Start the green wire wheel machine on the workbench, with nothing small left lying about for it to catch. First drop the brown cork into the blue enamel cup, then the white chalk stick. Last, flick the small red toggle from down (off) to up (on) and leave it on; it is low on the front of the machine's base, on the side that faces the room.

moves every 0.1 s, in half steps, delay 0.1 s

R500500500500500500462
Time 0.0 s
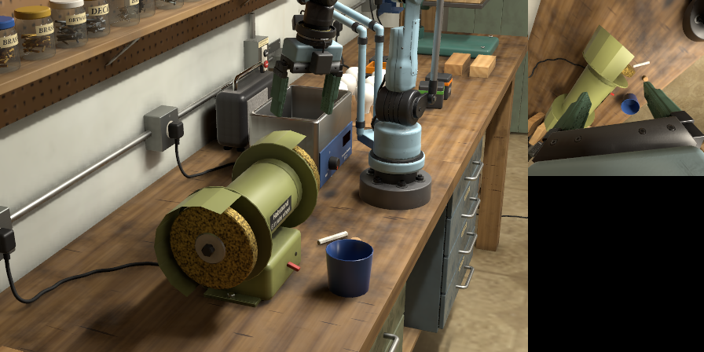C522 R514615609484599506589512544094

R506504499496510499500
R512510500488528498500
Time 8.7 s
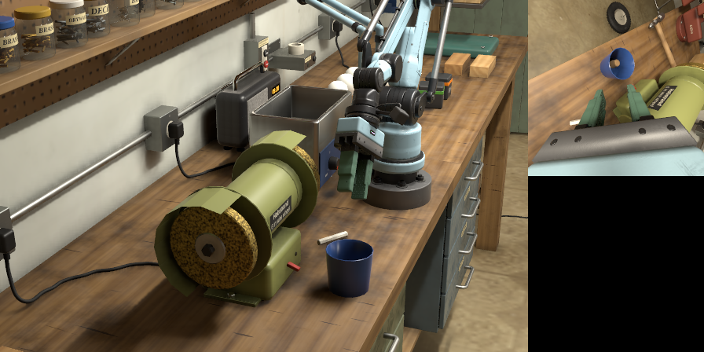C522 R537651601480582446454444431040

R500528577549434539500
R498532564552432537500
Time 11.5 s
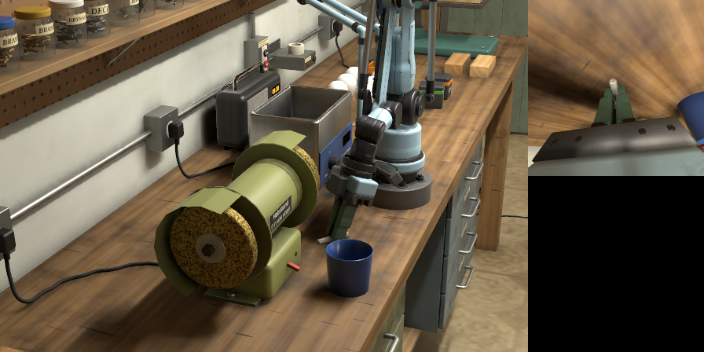C522 R531684620470594484547500412009

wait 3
R502482500
R504462499
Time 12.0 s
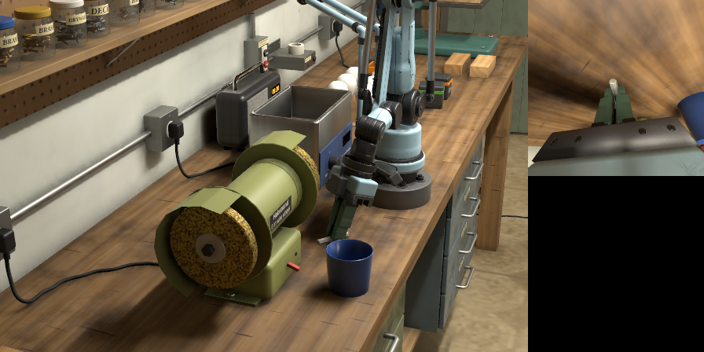C522 R531684620469594484547500412009

R510446497494502499500
R515440494490504501500
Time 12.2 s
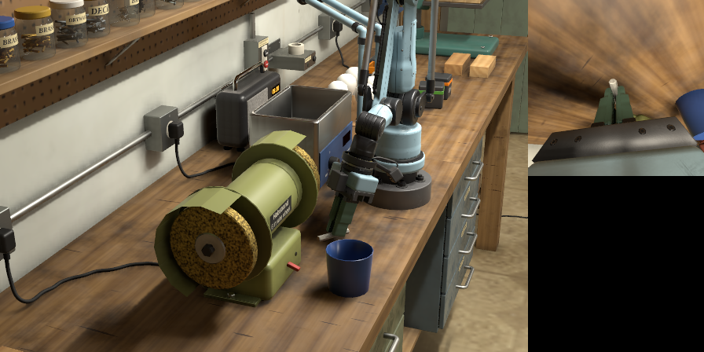C522 R531681620470594484547500412009

R521438491484508500500
R533438478470518496500
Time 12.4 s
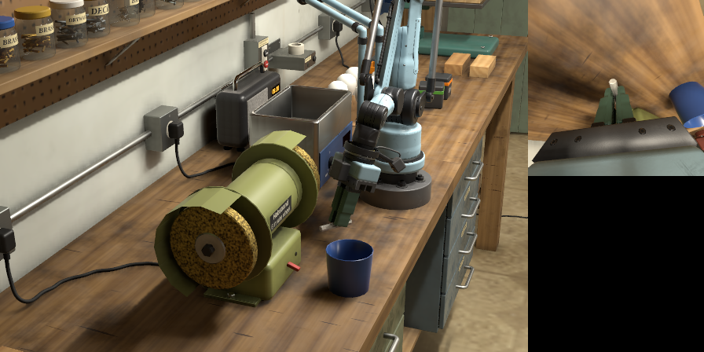C522 R533673619469593481545497411009

R547440464455528492500
R555444453445536485500
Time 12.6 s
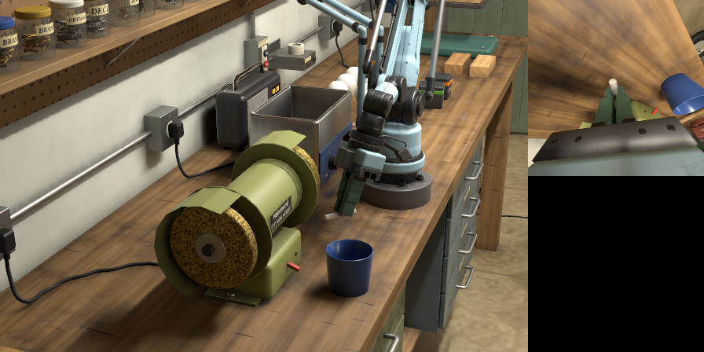C522 R537667617469591473539486409009

R554448444441542474500
R544452439442548462500
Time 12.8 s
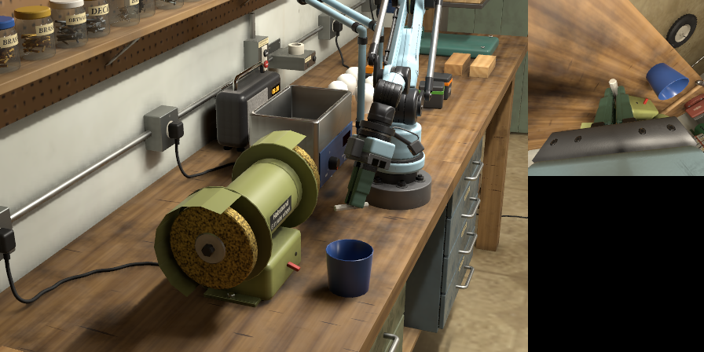C522 R542662612470587461527468409009

R534452436443554454500
R519454434450558447500
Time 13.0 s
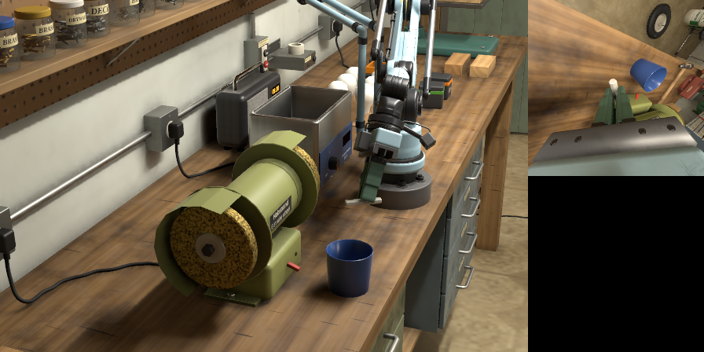C522 R546658607473582449506449414009

R505456432455560440500
R487460430460564434500
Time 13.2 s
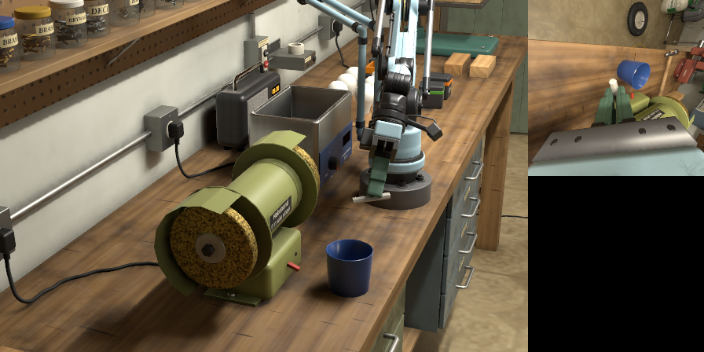C522 R548653600477577441480437425009

R475464428464564433500
R465470429469564429500
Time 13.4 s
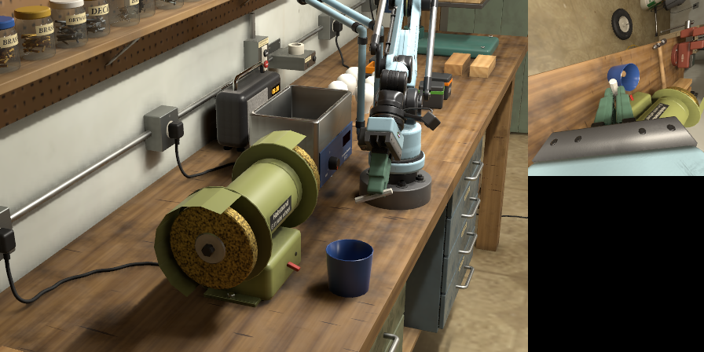C522 R546649593481574436452436440009

R459476428469564427500
R458488434473562428500
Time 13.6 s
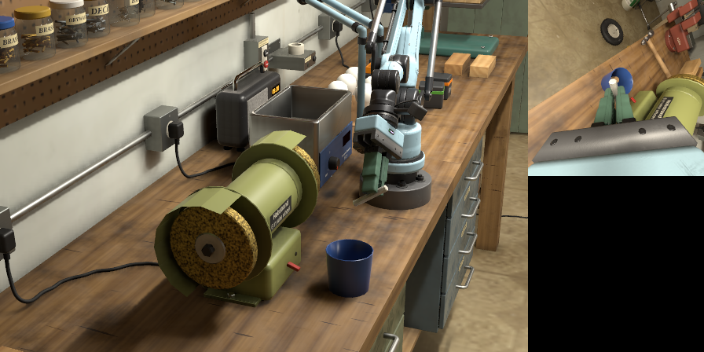C522 R543647586484572432426446460009

R460500438475560430500
R464512449478554437500
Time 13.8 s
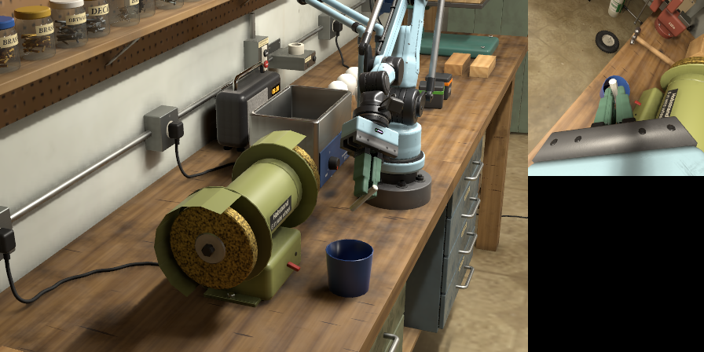C522 R539646580487569429409463481009

R471522458481546445500
R480526471487534460500
